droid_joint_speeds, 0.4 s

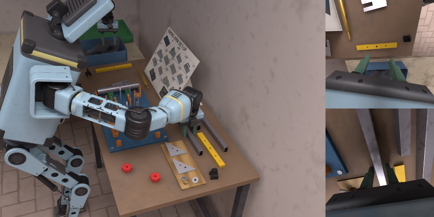R joints 106 43 -84 75 -98 85 -59, 601 -315 20, 0 1 -100, 100 2 0, 33. L joints 109 79 -66 123 98 -105 -61, 389 389 178, -1 0 -100, -97 26 1, 54. Torso joints 396. Base. Camera 92 -1390 1036, 27 76 -60, 95 -32 2

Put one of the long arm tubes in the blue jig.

[0.00, -0.01, -0.01, 0.00, -0.02, 0.01, 0.01, 1.00, 0.00, 0.00, 0.00, 0.00, 0.00, 0.00, 0.00, 0.51, 0.000, 0.000, 0.000, 0.000]
